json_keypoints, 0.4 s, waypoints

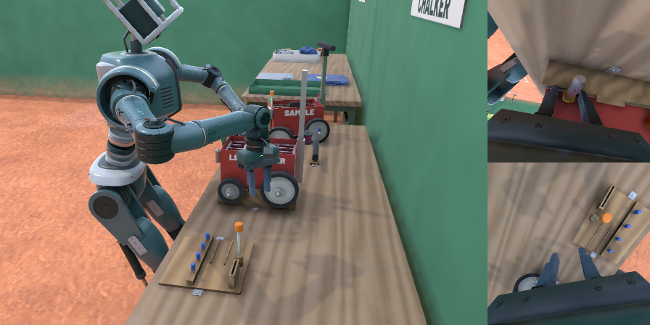R 426 -330 942, 6 -6 -100, -87 -50 -2, 38. L 372 132 816, -12 -69 -71, 98 -18 0, 38. Base. Camera 383 -1380 1459, 0 92 -38, 100 0 0
{"right": {"points": [419.2, -322.3, 1061.4, 451.4, -315.3, 942.5, 401.3, -344.1, 941.2]}, "left": {"points": [386.9, 215.0, 900.9, 400.8, 126.5, 815.9, 343.3, 137.0, 815.6]}, "base": [0.0, 0.0, 0.000]}

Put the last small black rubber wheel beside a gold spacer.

{"left": {"points": [398.0, 243.8, 931.7, 411.8, 155.3, 846.6, 354.4, 165.8, 846.4]}}
